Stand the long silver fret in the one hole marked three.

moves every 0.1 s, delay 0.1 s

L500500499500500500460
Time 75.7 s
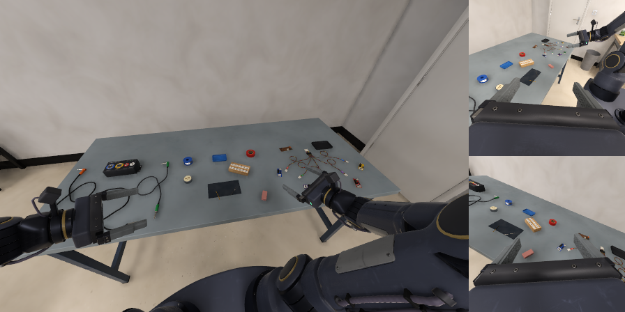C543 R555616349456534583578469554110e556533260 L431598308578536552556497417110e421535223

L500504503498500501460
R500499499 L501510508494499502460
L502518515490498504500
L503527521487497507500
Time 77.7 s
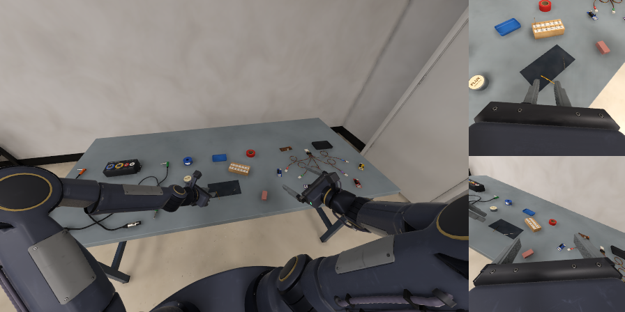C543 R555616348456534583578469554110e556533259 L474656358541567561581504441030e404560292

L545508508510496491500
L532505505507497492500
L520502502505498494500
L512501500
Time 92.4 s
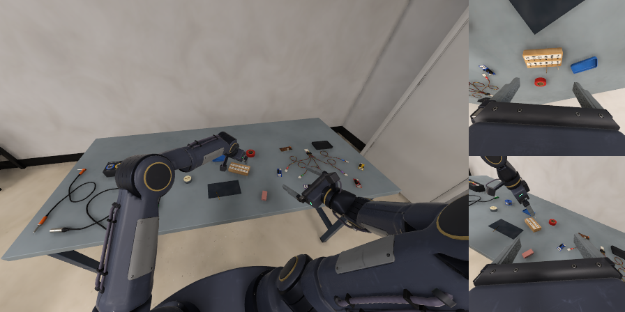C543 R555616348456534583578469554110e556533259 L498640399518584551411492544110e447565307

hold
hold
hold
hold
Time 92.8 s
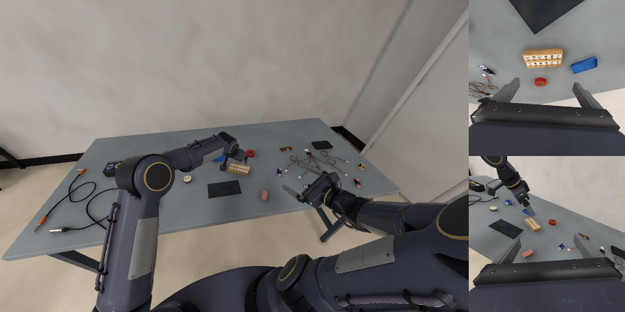C543 R555616348456534583578469554110e556533259 L498640399518584551411492544110e447565307

hold
hold
hold
hold
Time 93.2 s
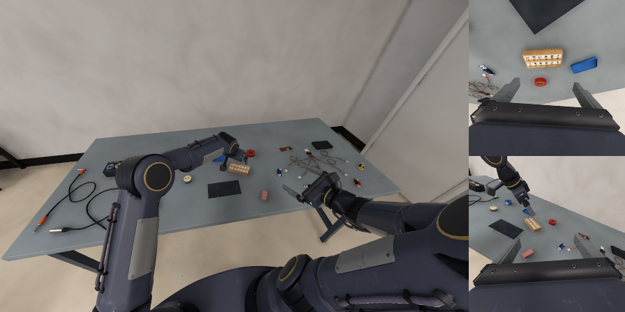C543 R555616348456534583578469554110e556533259 L498640399518584551411492544110e447565307

done
